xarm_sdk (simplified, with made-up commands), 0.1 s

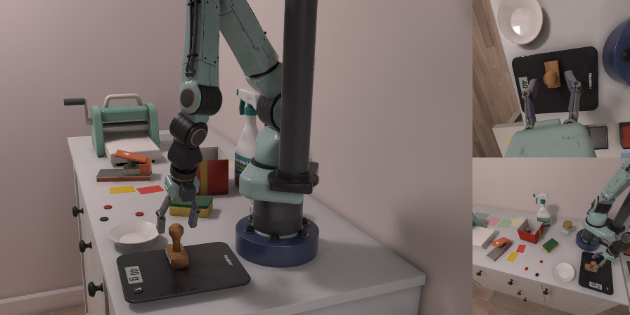R 163 139 96, 22 -27 -94, -77 -64 0, 49. Camera -141 933 469, 23 -93 -28, -97 -24 1
arm.set_servo_cartesian([162.9, 138.7, 96.3, 179.9, -20.2, -50.5])
arm.set_gripper_position(449)

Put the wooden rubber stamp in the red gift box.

arm.set_servo_cartesian([164.6, 137.3, 83.3, 180.1, -20.2, -50.5])
